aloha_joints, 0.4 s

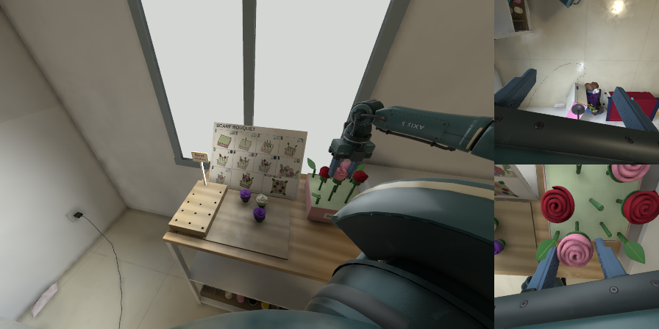R joints 70 106 -76 102 -86 84 29, 285 -573 218, 0 0 -100, -54 -84 -1, 52. L joints 121 87 -89 133 115 -112 79, 268 337 359, 0 -1 -100, -48 88 -1, 110. Torso joints 414. Base. Head -36 37. Camera 100 -51 596, 65 -46 -60, -58 -81 0
[2.118, 1.527, -1.554, 2.317, 2.001, -1.953, 1.372, 1.00, 1.228, 1.854, -1.330, 1.775, -1.493, 1.460, 0.503, 0.47, 0.414, 0.000, 0.000, 0.000, -0.621, 0.647]

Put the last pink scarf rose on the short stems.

[2.118, 1.526, -1.554, 2.317, 2.000, -1.953, 1.372, 1.00, 1.218, 1.853, -1.346, 1.775, -1.499, 1.434, 0.501, 0.38, 0.414, 0.000, 0.000, 0.000, -0.620, 0.647]
